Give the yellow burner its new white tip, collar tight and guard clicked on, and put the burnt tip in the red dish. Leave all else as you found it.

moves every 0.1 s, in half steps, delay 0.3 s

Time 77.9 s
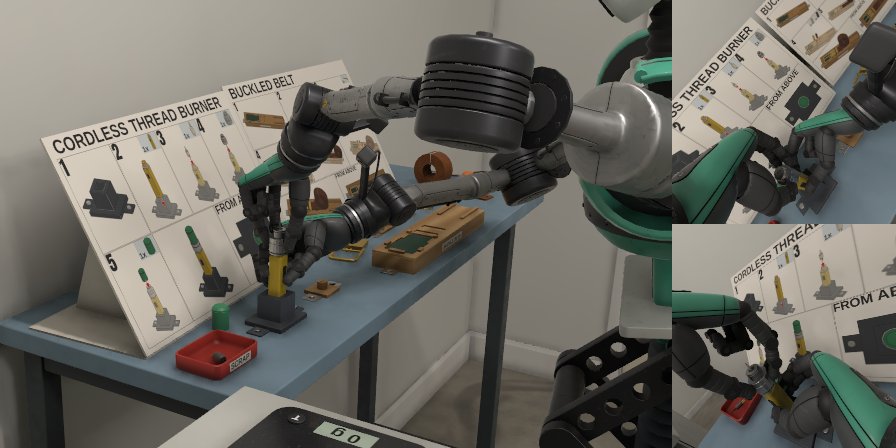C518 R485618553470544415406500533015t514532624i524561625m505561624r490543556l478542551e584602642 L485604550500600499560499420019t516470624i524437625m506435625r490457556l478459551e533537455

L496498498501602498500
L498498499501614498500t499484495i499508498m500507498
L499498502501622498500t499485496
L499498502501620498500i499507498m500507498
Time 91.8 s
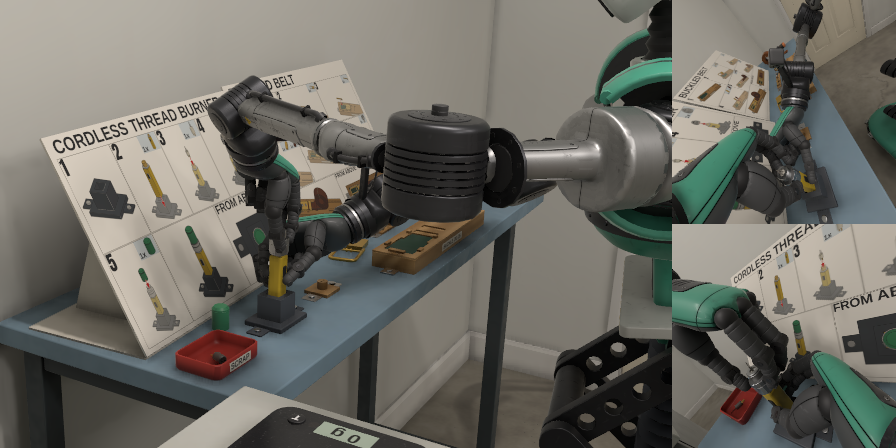C518 R485618553470544415406500533015t514532624i524561625m505561625r490543556l478542551e584602642 L484603549500600500475500403028t523474624i523430626m506432625r490457556l478459552e526554461

L448484479r500502504l501501504
L435516474500498500500m500500501l500500502
L439558475l500500501
L452588480r500499501l500500501
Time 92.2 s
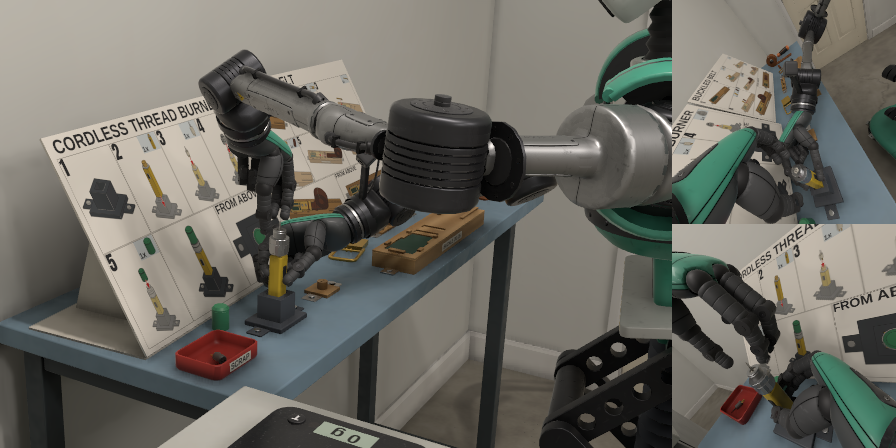C518 R485618553470544415406500533015t514532624i524561625m505561625r490543556l478542551e584602642 L481595548500600500476500403047t516484625i523422626m506422625r490459561l479460557e526552463

L468602487499498502500r500499501e494536515
L480594492r500499501e498532510
L489568495e499524508
L496544498r500500501
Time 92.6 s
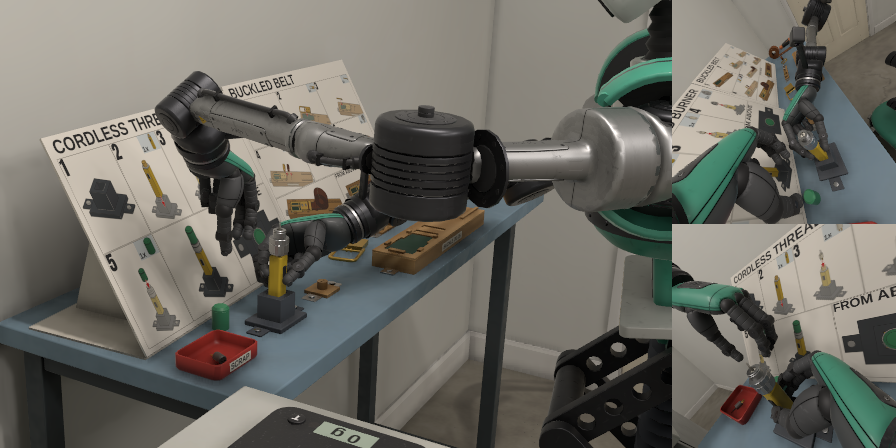C518 R485618553470544415406500533015t514532624i524561625m505561625r490543556l478542551e584602642 L469605543501600500477500403048t516485624i523422626m506421626r490461565l478461559e523557468

L500518500
L503506499
hold
hold
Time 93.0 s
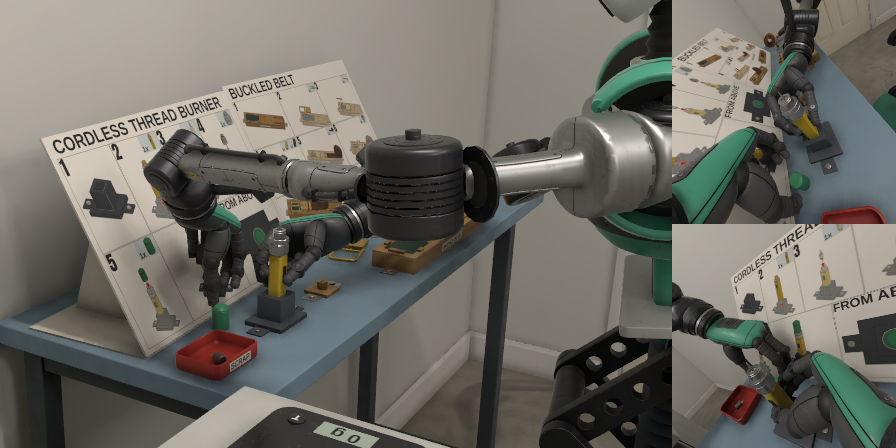C518 R485618553470544415406500533015t514532624i524561625m505561625r490543556l478542551e584602642 L466621542500600500477500403048t516485624i523422626m506422626r490460566l479461560e523563470

L498506499t499497500i501503500m500504500
L496516498t499491500i501509500m500509500
L498526499t500488500i500512500m500513500
L500530500t500489500i500513500m500513500
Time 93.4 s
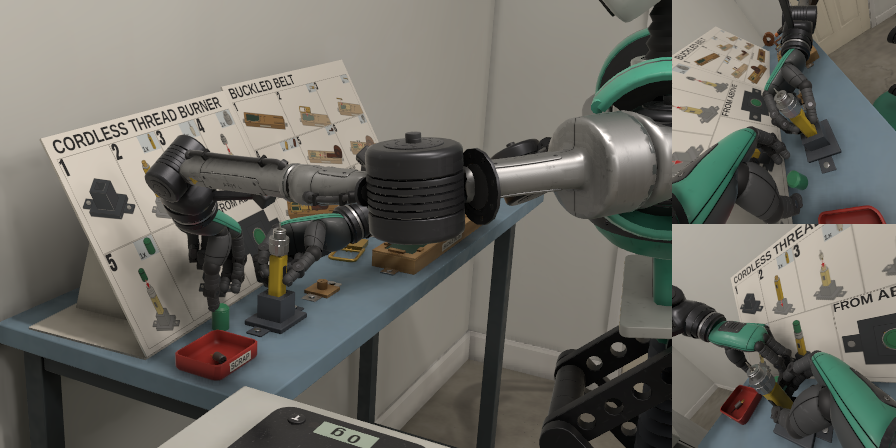C518 R485618553470544415406500533015t514532624i524561625m505561625r490543556l478542551e584602642 L466621542500600500477500403048t516485624i523422626m506422626r490460566l479461560e523563470

L500526500t500494500i500506500m500506500
L502520501t500496500i500505500m500504500
Lt500500499m500502499
Lt501488496i499508498m499508497r500500498l500500499
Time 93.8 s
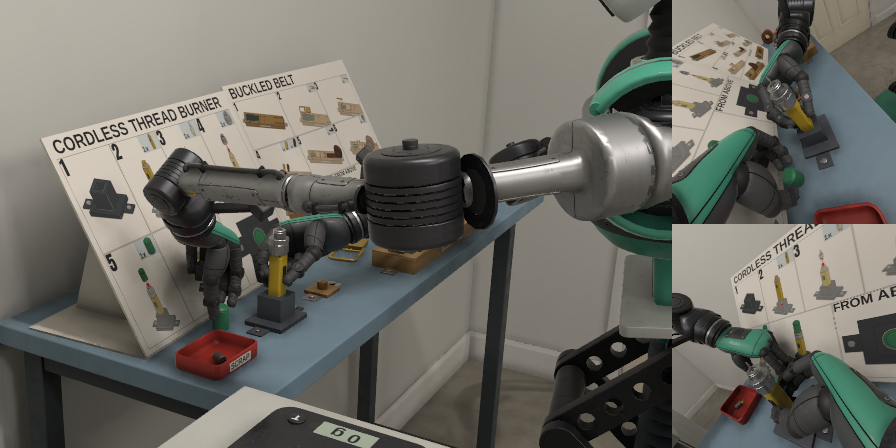C518 R485618553470544415406500533015t514532624i524561625m505561625r490543556l478542551e584602642 L465626542500600500477500403025t515474625i524433626m506434626r490460566l479461560e523565471

L501500498t502477492i498512496m499512495r500500497l501500497
Lt502475491i498512495m499512495
Lt502478493r500500497l501499497
Lt502480493i498510496m500510496r500500497l501500497
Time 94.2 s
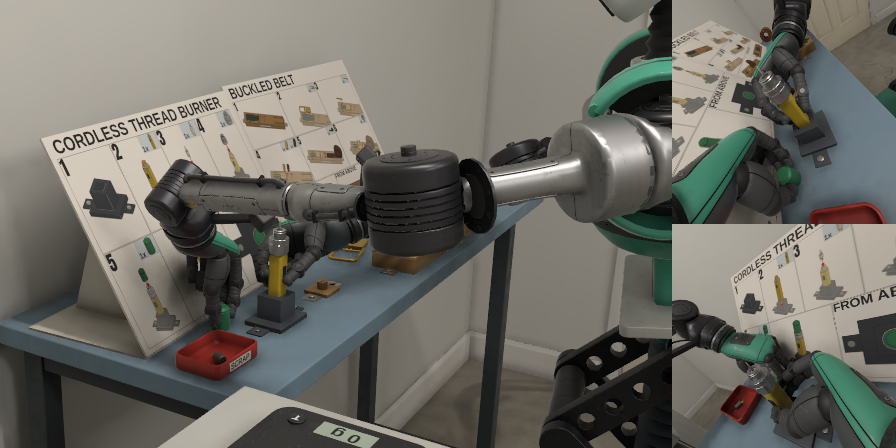C518 R485618553470544415406500533015t514532624i524561625m505561625r490543556l478542551e584602642 L466629542500600500477500403018t515471624i524438626m506438625r490460566l478461560e523567471

Rt501528488i497484494 L500496500t502484495i499509497m500508497
L502488501500498500500t501485496i499507498m500507498r500500497l500500498
L502474501500496500500t501487496m500506497l500500498
L502452501500492500500t501489497i498506499m500506498r500499497l500500498
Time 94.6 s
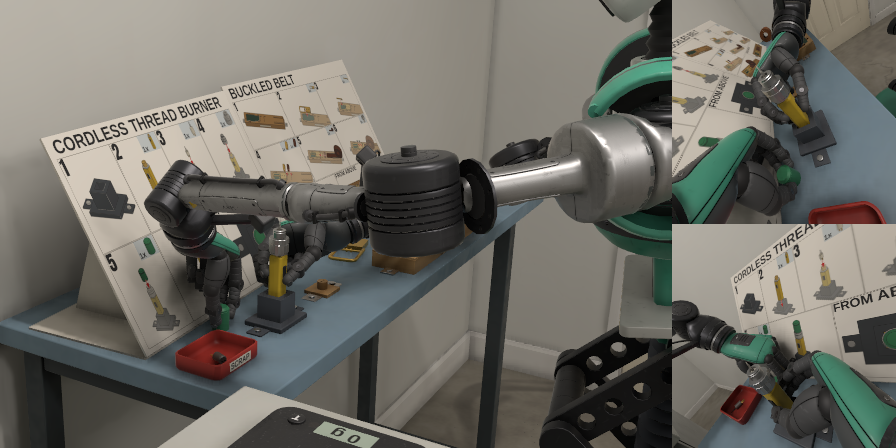C518 R485618553470544415406500533015t514532624i524561625m505561625r490543556l478542551e584602642 L466629542500600500477500403015t515469624i524439625m506440625r490460562l479460556e523567471

L504430502500484500500t501491498i499505499m500505498l500499498e509464473
L511408505500472500500t500492498m500504498e514452460
L517394505500458500500t500493498i499504498m500504498r499499499l500499499e520448452
L521384506500450500500t500494499i499503499m500503499l500499499e527446450
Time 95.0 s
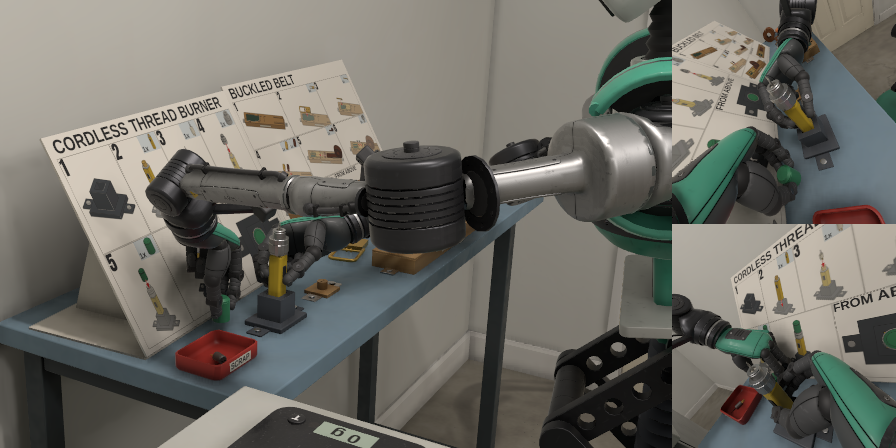C518 R485618553470544415406500533015t514532624i524562625m505561625r490543556l478542551e584602642 L466624542500600500480500402016t515470624i524439625m506439625r491460559l479460553e523565469

L525386508501446498500t500495499m500502499r499498500l500499500e525444460
L537406515501440498500t501491498i499504499m500504499
L551438518501436498500t501490497r500499499
L560468522500432500500i499505499r500499499l500500499
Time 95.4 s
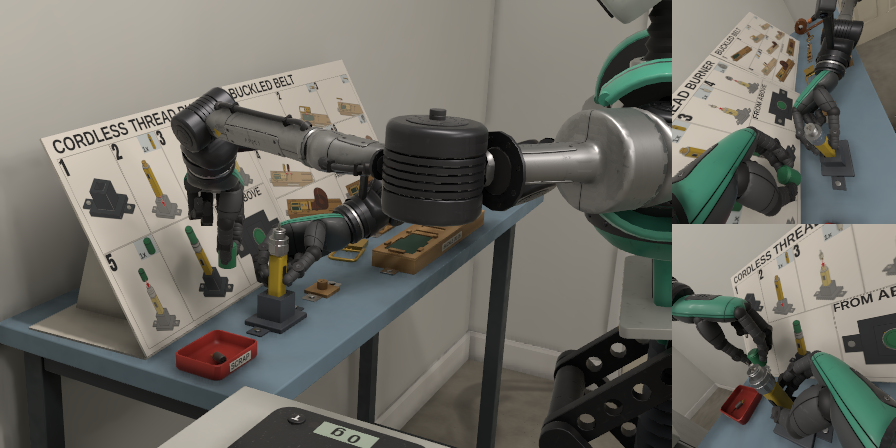C518 R485618553470544415406500533015t514532624i524562625m505561625r490543556l478542551e584602642 L468603543500600500507500400017t515471624i524439625m506439625r490459557l478459552e527554461

L562492523500434500500t500492498
L548510520501446498500m500505498
L530518512501464498500t500493498
L513520505501480498500t500494499i500504499m500504499
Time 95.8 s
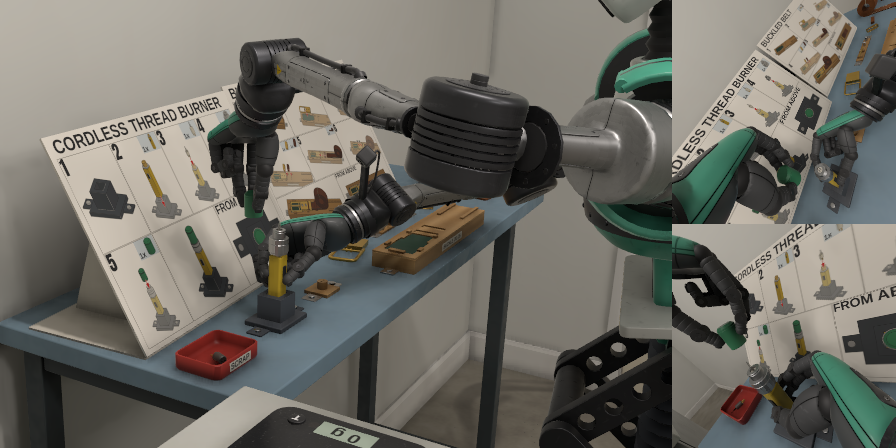C518 R485618553470544415406500533015t514532624i524562625m505561625r490543556l478542551e584602642 L478589546500600500550500413016t515470624i523438626m506439626r490457557l478458552e532545453

L506518502t500495499m500503499r500500501l501500501
Li500503499r500501501
Lt500496499i499502499m500502499r500501502l501501502
Lt500497499r500501503l500501502
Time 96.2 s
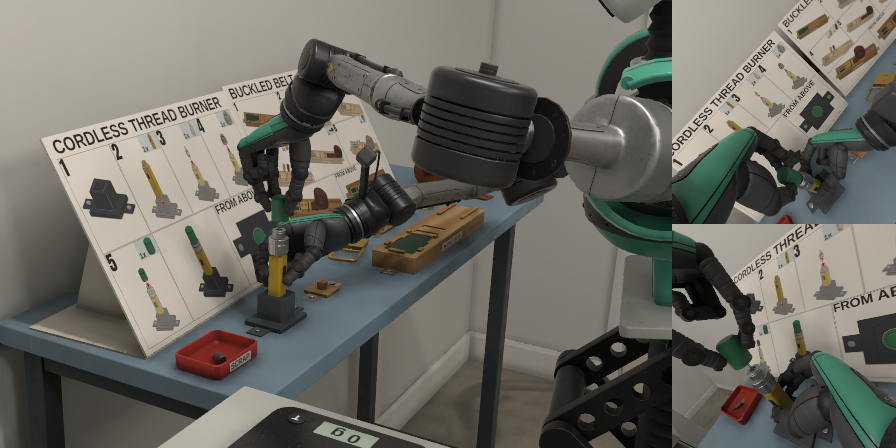C518 R485618553470544415406500533015t514532624i524562625m505561625r490543556l478542551e584602642 L484592549500600500572500431017t515471624i524439626m506439626r490457556l478458551e533544453

Lr500501503l500501503
L500500500499500502500t501494499
L502502501500500506500t501491498i500503499m500503499l501500501
L501504503499500508500t501489498i500504499m500504499r500499498l501499498
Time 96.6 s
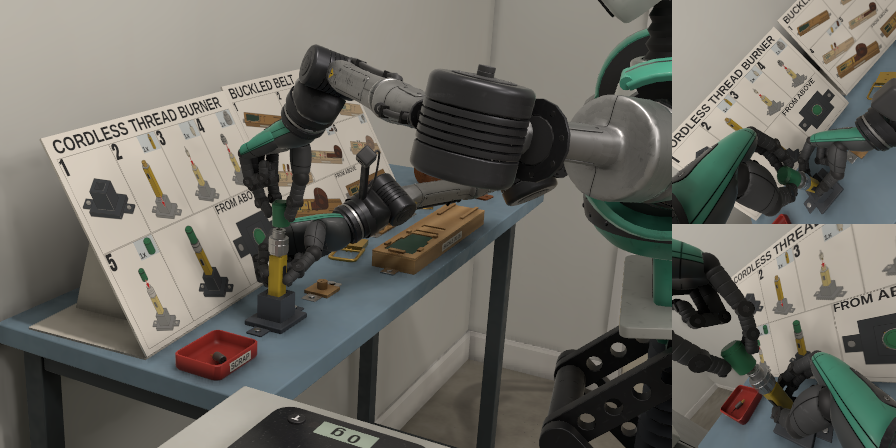C518 R485618553470544415406500533015t514532624i524562625m505561625r490543556l478542551e584602642 L485593549500600500573500431018t514472624i524439625m506439626r490458559l479459553e533544453

L501504503500500506500t501490498m500505498
L499504502t501492498r500499497e501492503
L500504500t500494499m500504498l500500498e500496500
L500504500t500496499i499503499m500503499l500500499e500500500
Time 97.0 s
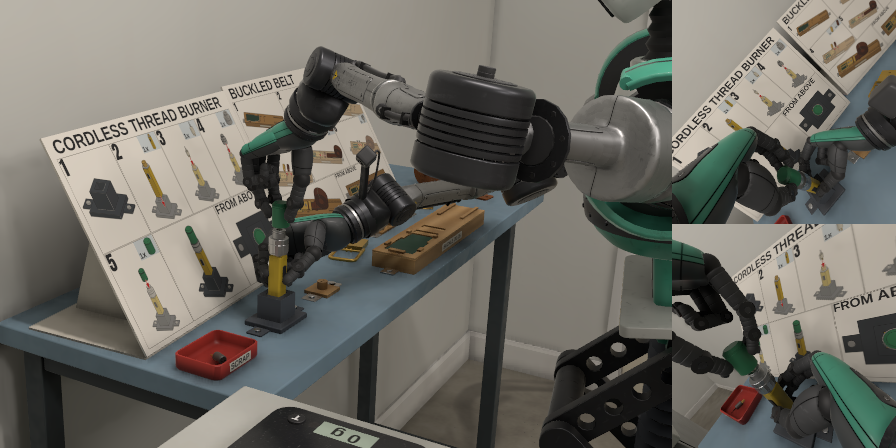C518 R485618553470544415406500533015t514532624i524562625m505561625r490543556l478542551e584602642 L484594550497600500573502431017t515470624i524439625m506439626r490458560l479459554e533544453

L501504498t500497499m500502499r500500501l500501501
L503506499t500497499i499502499r500501502l500501502
L502506501t500497499r500501503l501501503
L502506501t501494499r500501503
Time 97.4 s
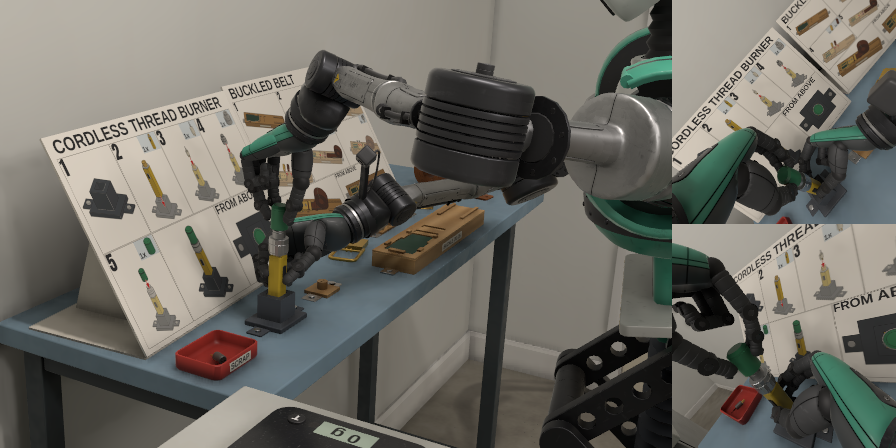C518 R485618553470544415406500533015t514532624i524562625m505561625r490543556l478542551e585602642 L484595550496600500573503431017t515471625i524439625m506439625r490458557l479459552e533544453

Lt501490498i500504499m500503499r500500501l500500501
Lt501488497m500504498r500499498l500499498
Li499505499m500505498
Lt501491498r500499497
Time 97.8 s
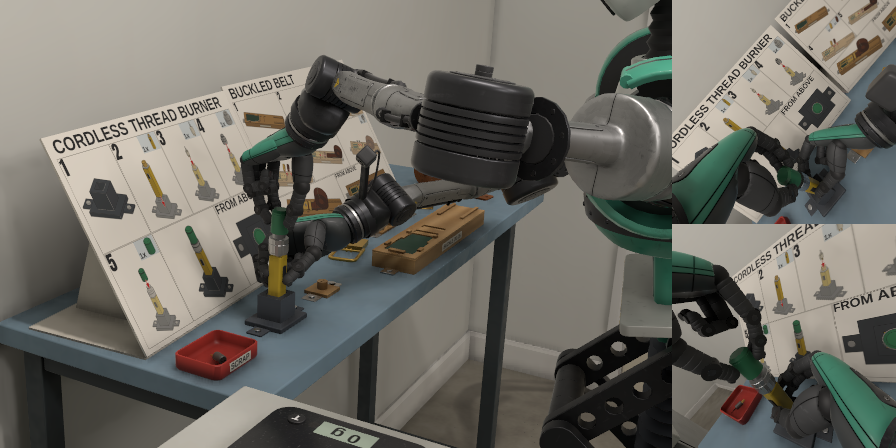C518 R485618553470544415406500533015t514532624i524562625m505561625r490543556l478542551e585602642 L484596550496600500573503431018t515472624i523439625m506439625r490459560l479460555e533544453

Lt501490497i499506498l500499498
L500500500501500498500t502482495i498510497m500509497l500500499
L498502499t502478492i498511496m499511495l500500499
L498506499501500498500i498511496r499499499
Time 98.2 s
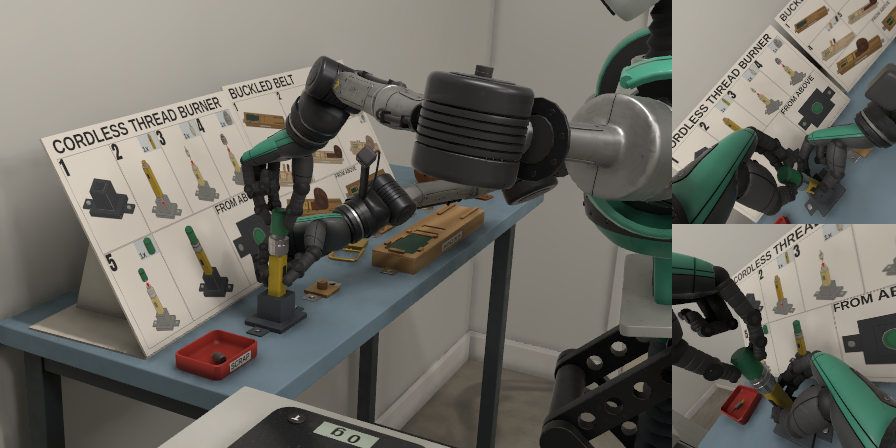C518 R485618553470544415406500533015t514532624i524562625m505561625r490543556l478542551e585602642 L484596550496600500573503431016t515470624i524439626m506439625r490458558l479459553e533544453

L500508500t502479493l500499499
L500510500m500510496
L503512499t502480493r500500499
L503514499
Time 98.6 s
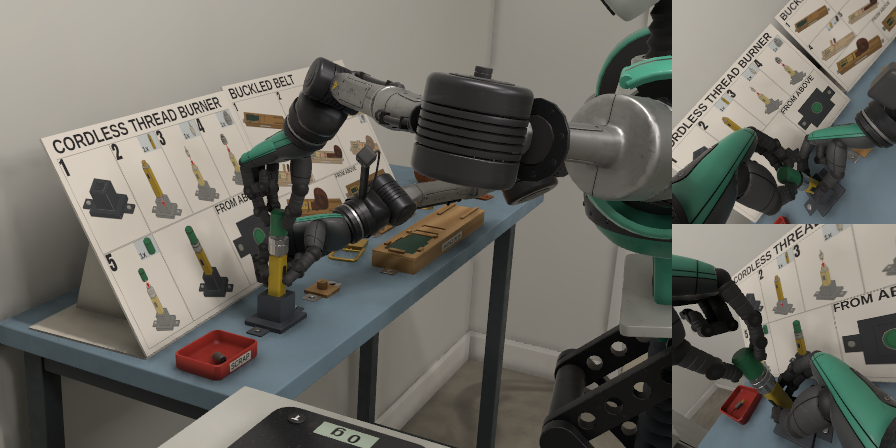C518 R485618553470544415406500533015t514532624i524562625m505561625r490543556l478542551e585602642 L484597550497600500573502431015t515469624i524439625m506440625r490457557l478459552e533545453

L501518498t501481494i498510497
L501524498m500509496
L501526498t502481494
Lm500509497
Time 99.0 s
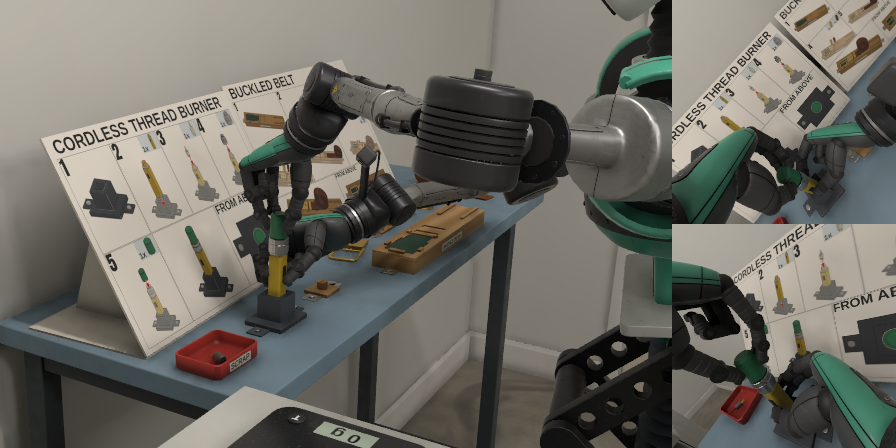C518 R485618553470544416406500533015t514532624i524562625m505561625r490543556l478542551e585602642 L484598550497600501573503431015t515470624i524440625m506440625r490457556l478458551e533545453

hold
L503522499t502479493i498510497m499510497
Lt502478493m499510496
hold
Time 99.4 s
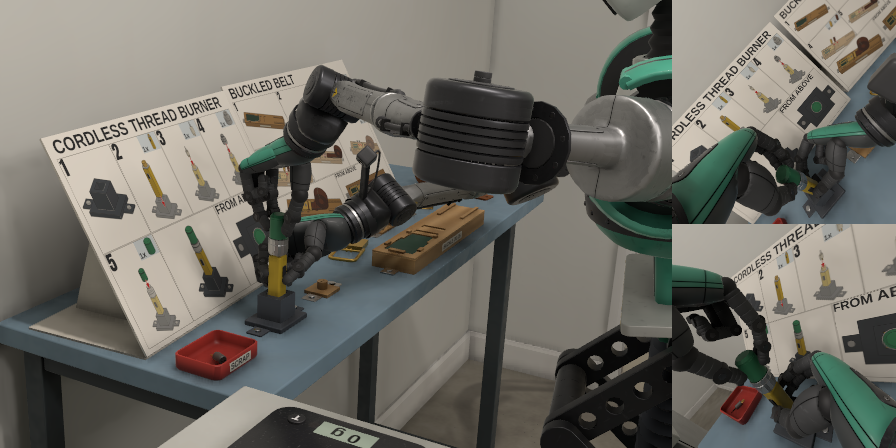C518 R485618553470544416406500533015t514532624i524562625m505562625r490543556l478542551e584602642 L484599550496600501573504431015t515470624i524440625m506440625r490457556l478458551e533546453

L502512496t503479493
L502500496
L501496498
L501494498
L503494499t502481494
L503492499m500509496
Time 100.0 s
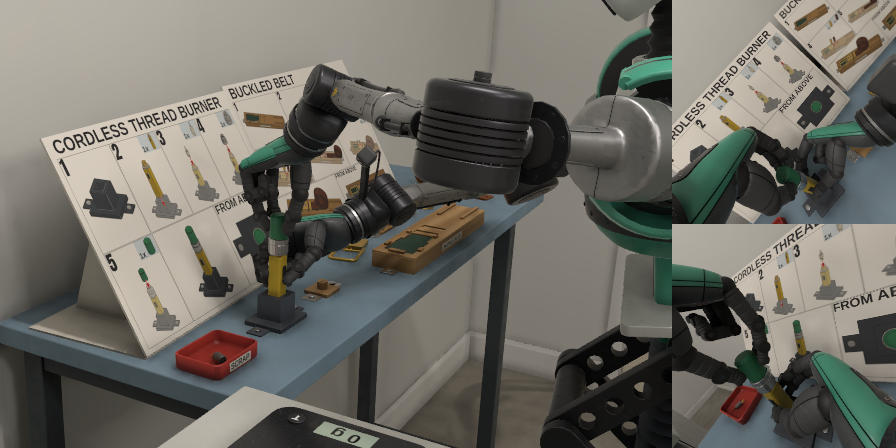C518 R485618553470544415406500533015t514532624i524562625m505562625r490543556l478542551e585602642 L484599550497600501573503431015t515470624i524440625m506440625r490457556l478458551e533546453

Lt501483495i498509497
Lt501484495m500509497
Li499508497m500508497
Lt501485496
Rt501521493i498487496m500490496 Lt501489497i499506498m500506497
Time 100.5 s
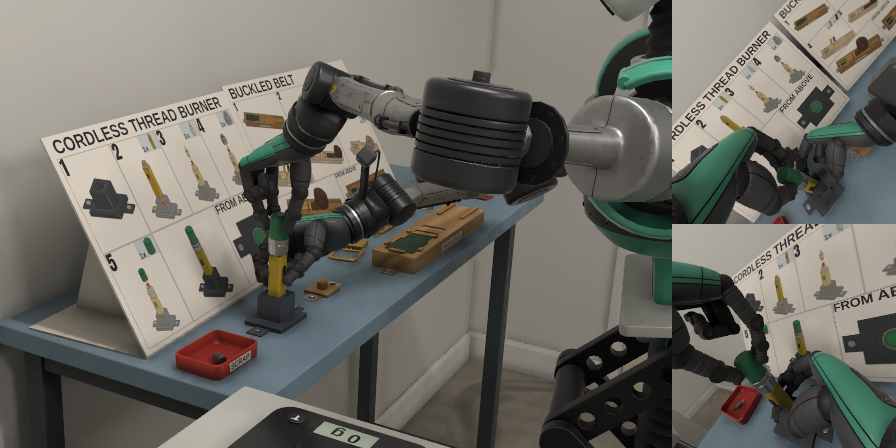C518 R485618553470544415406500533015t514532624i524562625m505561625r490543556l478542551e585602642 L484598550497600500573502431016t515470624i524439626m506440625r490457556l478458551e533545453

Rt500507498i499496499m500497499 L502496501t500496499i499502499m500502499
Rt500499500i500501500m500501500 L502498501500502500500t500501500i499499500m500499500
Rt500499500i500501500 Lt500501500i499499500m500499500
Rt500499500i500502500m500502500 Lt500501500i500498500m500498500
R503496503t500498500i500502500m500502500 L501490498500498500500t500502500i500497500m500498500
R506494511t500494500i500505500m500506500r500499501l500499501 L501482498t500505500i500493500m500493500r500501501l500501501
R508486523t500489500i500511499m500511500r500500503l500500503 L503468499t500510500i500489500m500488500r500500503
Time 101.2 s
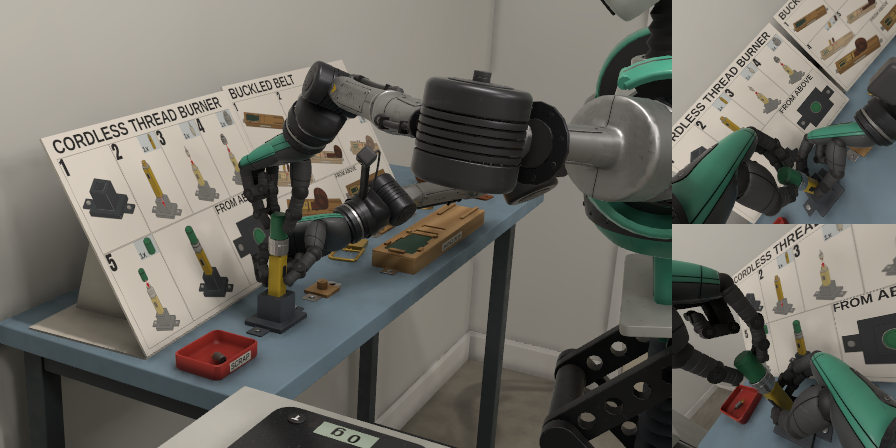C518 R485618553470544415406500533019t514530624i524564626m506563625r490543556l478542551e585602642 L484598550497600500572502431019t515472625i524438626m506438626r490457556l478458551e533545453

R511480532t500488500i500511499m500512500r500499504l500499504e506490517 L503460499t500511500i500488500m500487500r500502506l500501504e504482502
R514474540t501492500i500508500r500499503e517478537 L503456488t500507500r500501504l501503505e509482493
R517472544m501503500r500497504l501498505 L506458474r500503504l501502506
R516462550r500498504l501498503 L509460456r500502503
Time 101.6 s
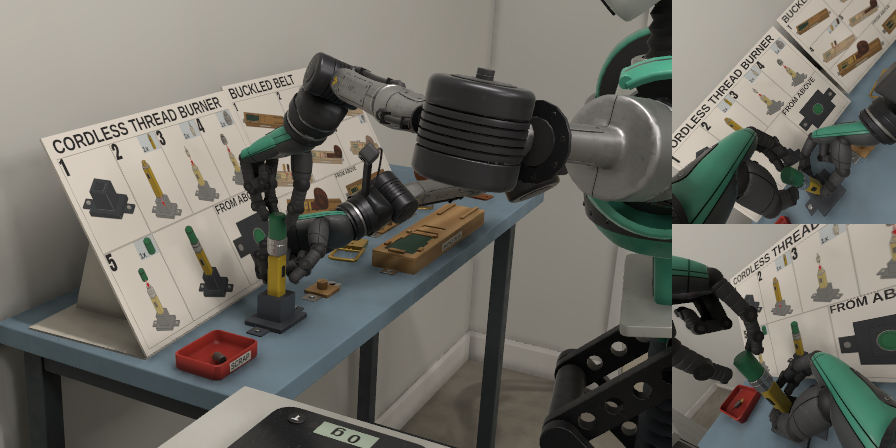C518 R486617555470544415406500533030t514525624i524569626m506569625r490542557l478541552e586601644 L484594549497600500573502431031t514477625i524431626m506431626r490458557l478459551e533545452

R518458551l501499503 L513462442r500501503l500499503
R519454553r500500502 L514468434l501500502
R518456551r500500502l500500502 L512470438r500500502
R514466540r500500502 L511478453r500499502
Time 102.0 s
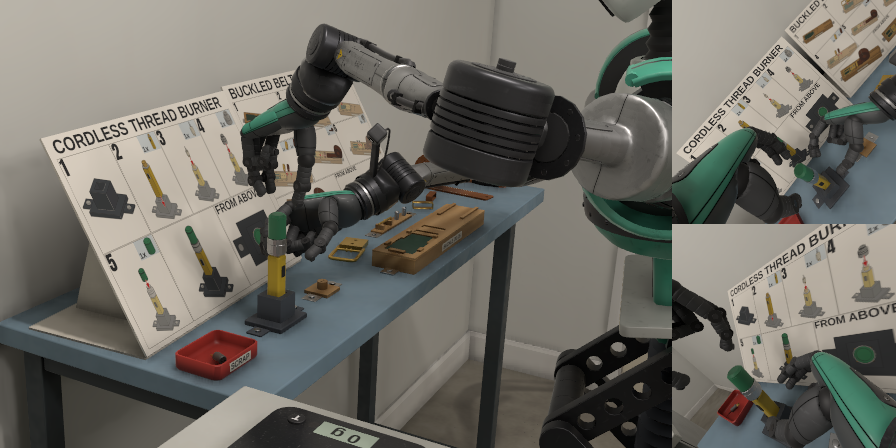C518 R489611564470544415406500533046t515517624i524578626m506577625r490540563l478539558e590595652 L485585545497600501573503431046t514484625i524423626m506423626r490460563l478461558e537542449

R509478525 L508486469
R504490512 L502492486
L500496496
L500500500498498499500
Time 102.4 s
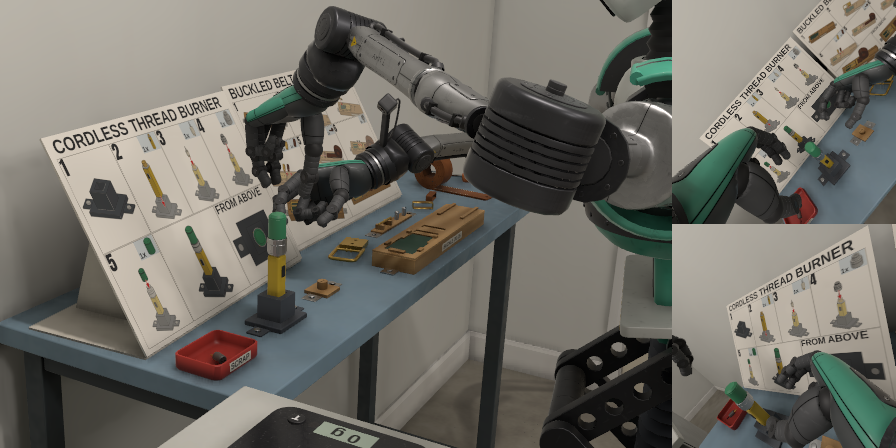C518 R493602574470544415406500533046t515516624i524578626m507577625r490540565l478539560e595587660 L488579532497600501573503431047t514484625i524423626m506422626r490460566l479461560e544545440

hold
hold
hold
hold
